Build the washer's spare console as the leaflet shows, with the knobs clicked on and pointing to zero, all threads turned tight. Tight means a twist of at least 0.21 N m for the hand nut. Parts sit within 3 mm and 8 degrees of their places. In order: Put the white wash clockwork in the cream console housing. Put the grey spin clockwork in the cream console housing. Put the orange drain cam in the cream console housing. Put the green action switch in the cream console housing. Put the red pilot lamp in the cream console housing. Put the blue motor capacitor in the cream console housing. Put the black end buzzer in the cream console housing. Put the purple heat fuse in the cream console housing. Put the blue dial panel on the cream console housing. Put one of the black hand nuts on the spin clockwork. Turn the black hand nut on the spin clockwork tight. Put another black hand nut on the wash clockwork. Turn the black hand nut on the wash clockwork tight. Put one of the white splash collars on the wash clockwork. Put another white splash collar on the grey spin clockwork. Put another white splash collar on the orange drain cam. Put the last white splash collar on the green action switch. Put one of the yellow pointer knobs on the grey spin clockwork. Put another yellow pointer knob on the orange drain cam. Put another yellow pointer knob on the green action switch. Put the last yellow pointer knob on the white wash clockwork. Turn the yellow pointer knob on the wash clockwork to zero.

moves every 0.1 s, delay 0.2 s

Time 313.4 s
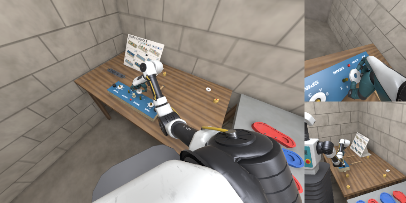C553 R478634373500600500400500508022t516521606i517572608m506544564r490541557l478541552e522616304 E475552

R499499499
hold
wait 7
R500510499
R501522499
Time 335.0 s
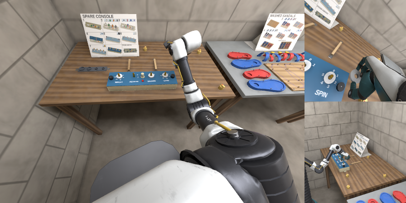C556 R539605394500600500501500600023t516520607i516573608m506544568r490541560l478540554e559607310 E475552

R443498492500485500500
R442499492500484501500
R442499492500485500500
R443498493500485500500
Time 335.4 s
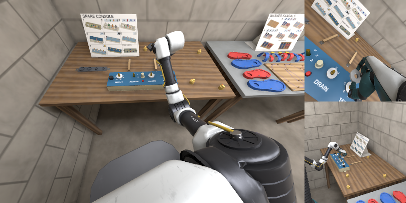C556 R515605391500600500479500598023t516520607i516573608m506544568r490541560l478540554e537609310 E475552

R442498493500485500500
R444498493500485500500
R446498492500486501500
R454498493500488501500
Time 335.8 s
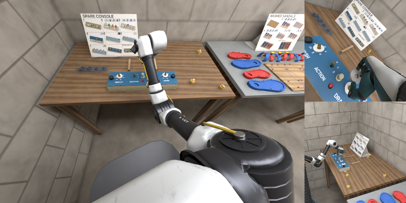C556 R494605389500600500461500592023t516520607i516573608m506544568r490541560l478540554e517607308 E475552

R464498494501491500500
R480498496501495500500
R493498498
hold
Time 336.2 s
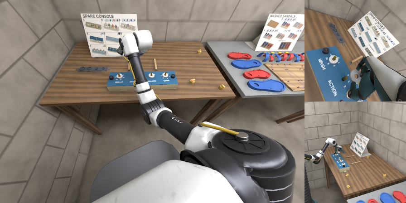C556 R473605386500600500444500583023t516520607i516573608m506544568r490541560l478540554e504602305 E475552

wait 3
R500499499
hold
hold
R500498499
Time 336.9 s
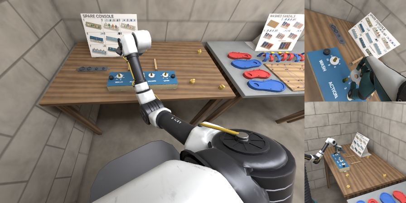C556 R473605386500600500444500583023t516520607i516573608m506544568r490541560l478540554e503602305 E475552

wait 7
R499511498
R498523498
R498529498
R499525499
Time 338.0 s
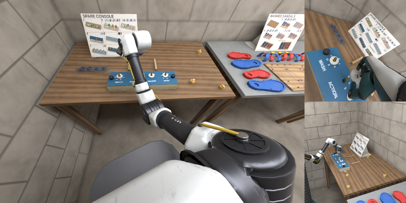C556 R473607386500600501444499583023t516520607i516573608m506544568r490541560l478540554e504603304 E475552

R499518499
R500511499
R500507499
R500507498
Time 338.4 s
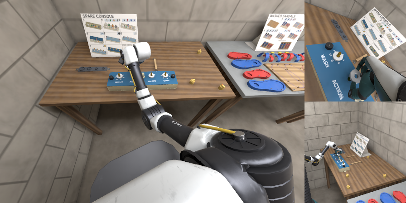C556 R472618386500600500444500583023t516520607i516573608m506544568r490541560l478540554e505607300 E475552

R499509498
R499511499
R500512499
R500511499
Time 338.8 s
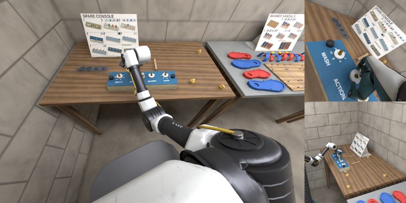C556 R472622386500600500444500583023t516520607i516573608m506544568r490541560l478540554e506609299 E475552

R500506499
hold
hold
R499501498t499503499i501496499
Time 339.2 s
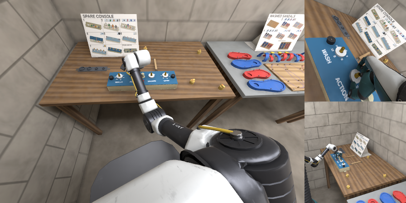C556 R472626387500600501444499583023t517520607i516573608m506544566r490541560l478540554e507611298 E475552

Rt499504499m500500501
Ri501495498m501500500r500501499l500501499
Rm501500499
Rr500501498
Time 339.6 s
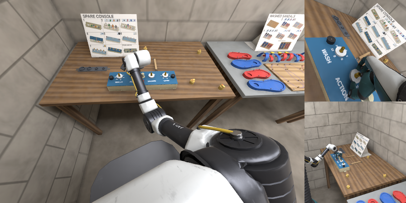C556 R472626387500600501444499583023t517520607i517573608m506544566r490541560l478540554e507611298 E475552

Rl501500499
Ri500496499
R499499497t500502500i500498500l500500499
R499497498t500499500i500501500r500500501l499500501
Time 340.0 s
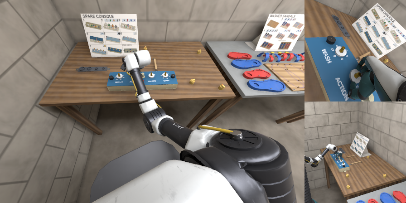C556 R472626386500600500444499583023t517520607i517572607m507545565r490542558l478541553e507611298 E475552

R499496498t499497500i500503500
Rt498496500i500503500l500500501
hold
Rt500499500
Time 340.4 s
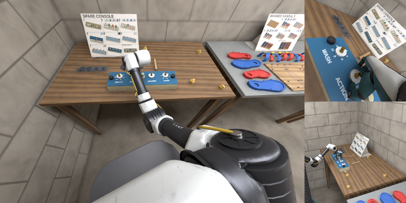C556 R472626386500600500444500583026t516518607i517574608m507544565r490542559l478541553e507610298 E475552

hold
hold
hold
hold
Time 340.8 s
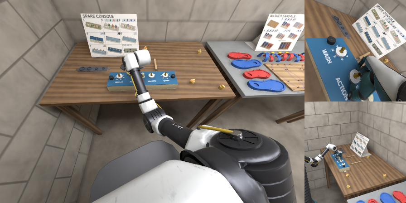C556 R472626386500600500444500583029t516516607i517576608m507544565r490542559l478541553e507610298 E475552

hold
R499483499
R499468499
R500458499i499501500m500500503r500499502l500500501
R500461498m499499505r500500503
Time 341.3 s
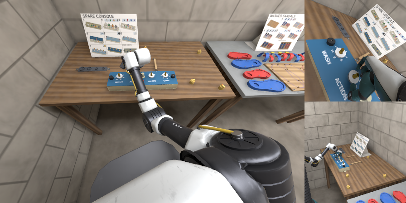C556 R472624386500600500444500583029t516516607i517576608m507544565r490542559l478541553e507610298 E475552

R500474499t500501500m499500506r499500503l501498503
Rm500500505r499500503l501498503
R500498499m500500504r500500502l501499504
Rr500500502l500500502
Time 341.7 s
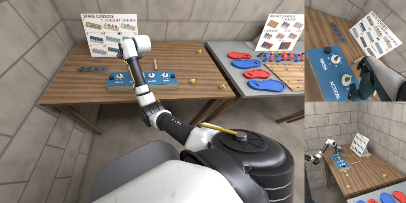C556 R472609386500600501444499583028t516516607i516577608m506544571r490542562l478540556e504604303 E475552

Rl500500502
Ri500501502m500500501
Rt502496508i500507510m499501512r500499501
Rt502486515i502518516m499513534
Rt498477515i505524513m499543547
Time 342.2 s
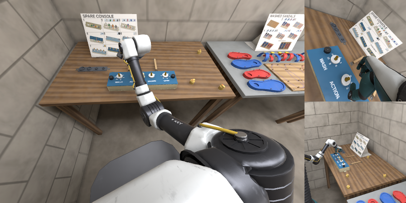C556 R472609386500600500444500583029t516517607i516578609m506544575r490542564l478539559e504604303 E475552

Rt499477507i507519505m501557536r500499501
Rt499486501i504506501m501541515
Rt500494499i503503499m501524501
Rt499497500i502502500m501510500
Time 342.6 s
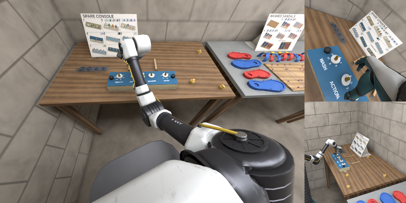C556 R472609386500600500444500583090t516492624i522604624m505591626r490541566l478539559e504604303 E475552

Rm500507500
Rt499504501i500497501m500498500
R505492500500502500500t500514502i500485502m500489500
R514484502500506500500t500515502i500486501m500489500
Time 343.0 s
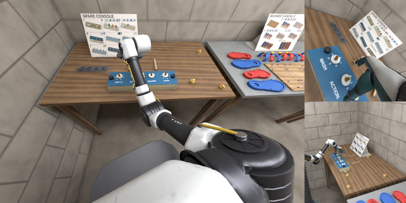C556 R472609386500600500444500583096t515487623i524607624m506606626r490540566l478539559e504604303 E475552

R523484504500509500500i500489500m500489500
R528491505500511500500t500505500i500491500m500489500
R521497504499509499500i500489500m500488500
R509498501t500501498i500489500m500488500
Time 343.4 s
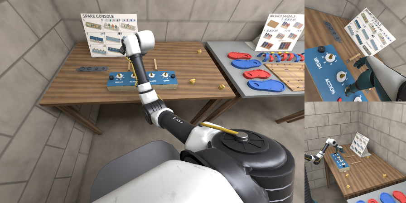C556 R479605388500600500452500588072t515504627i524590626m506592626r490540566l478539559e506603305 E475552

Rt500507499i500496499m500495499
Rt500510500i500496500m500495500
Rt500511500m500496500
R500498499t500502500i500496500m500497500
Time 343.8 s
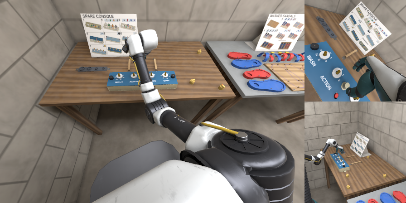C556 R483605389500600499457501590056t515508624i524579625m506580625r490540566l478539559e509604307 E475552

Rt500501500i500499500 B500497495
Rt500502500i500499500m500498500 B500492484
Rt500507499i500497499m500496499r500500498l501500498 B499485471
Rt500501500i500499500m500499500r501500500l501500500 B498478458
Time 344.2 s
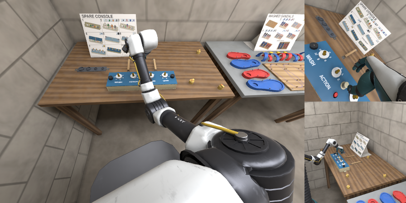C556 R484605389501600499457501590047t515514625i524576626m506577625r490540566l478539559e509604307 E475552

Rt500501500i500501500m500502500r500500501 B498472448
Rr500500501 B498467439
B497463431
B496461426
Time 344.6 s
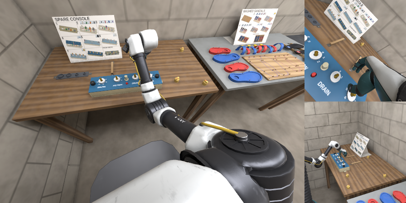C556 R484605389501600499457501590043t515517624i524575625m506576625r490540566l479539559e506604306 E475552

B496461426
B496461426
R498498498501500500500 B497462429
R498498498 B497465434
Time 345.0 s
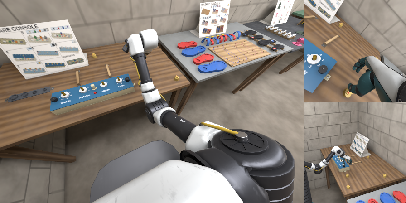C556 R484605388500600499457501590044t515517624i524576625m506577625r490540566l479539559e505604305 E475552

B497469441
B498475452
B499480462
B499487475
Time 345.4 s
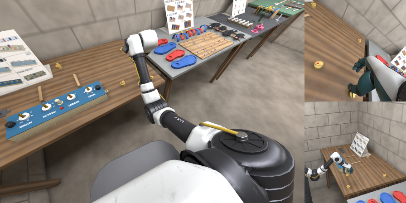C556 R483605388500600500457500590044t515517624i524576625m506577625r490540566l479539559e505604305 E475552

B500494488
hold
hold
hold
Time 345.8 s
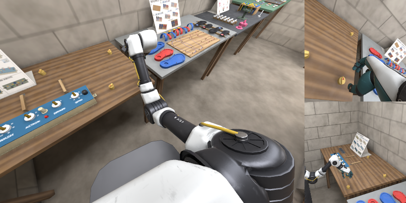C556 R482605388500600500457500590044t515517624i524576625m506577625r490540566l479539559e507604306 E475552

hold
hold
hold
hold
